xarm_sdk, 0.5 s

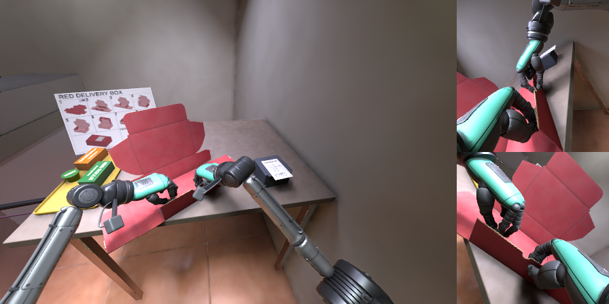R 533 -8 874, 17 11 -98, 82 53 20, 0, tips 19 52 120, 25 63 125, 7 63 123, -10 43 56, -22 42 51. L 508 96 871, 21 -31 -93, -51 77 -37, 0, tips 14 -39 123, 23 -46 124, 6 -48 125, -10 -41 60, -22 -41 55. Base. Head -10 26. Camera 157 -16 1286, 81 -16 -56, -18 -98 3
right.set_servo_cartesian([532.9, -8.3, 874.2, 168.3, 0.1, 122.8])
right.set_gripper_position(0)
right.move_thumb(18.5, 52.1, 119.8)
right.move_index(25.5, 62.7, 125.4)
right.move_middle(7.2, 62.9, 123.5)
right.move_ring(-10.1, 43.2, 56.0)
right.move_little(-22.1, 42.1, 51.1)
left.set_servo_cartesian([507.8, 96.0, 871.0, -158.2, 0.0, -146.5])
left.set_gripper_position(0)
left.move_thumb(13.9, -38.8, 123.1)
left.move_index(22.8, -46.1, 124.3)
left.move_middle(5.5, -48.1, 124.7)
left.move_ring(-9.5, -41.0, 59.9)
left.move_little(-21.6, -40.5, 54.5)
base.move(0.0, 0.0, 0.0)
head.move(-10.2, 25.7)

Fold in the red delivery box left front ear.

right.set_servo_cartesian([534.2, -8.6, 858.8, 170.0, 0.1, 122.6])
right.move_thumb(20.5, 78.6, 102.4)
right.move_index(20.2, 41.9, 116.5)
right.move_middle(5.6, 46.1, 115.7)
right.move_ring(-10.3, 42.6, 56.5)
right.move_little(-21.8, 42.1, 51.1)
left.set_servo_cartesian([510.7, 142.8, 874.7, -159.4, -0.1, -137.1])
left.move_thumb(14.7, -42.1, 122.2)
left.move_index(24.3, -50.1, 125.2)
left.move_middle(5.5, -47.9, 124.7)
left.move_ring(-9.6, -40.9, 59.9)
left.move_little(-21.2, -40.6, 54.3)
base.move(0.2, -0.1, 0.0)
head.move(-10.0, 25.8)
